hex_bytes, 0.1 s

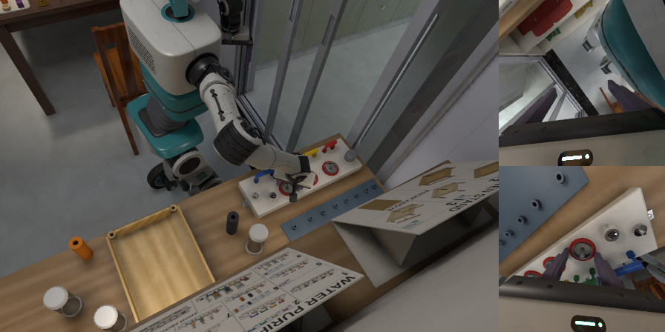R 245 1110 613, 7 96 29, -96 -1 27, 63. L 6 936 1022, 1 100 0, -100 1 -6, 128. Base. Camera 1164, 8 85 52, 100 -9 0

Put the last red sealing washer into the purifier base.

804802808800800800889800800800800800800000800800800
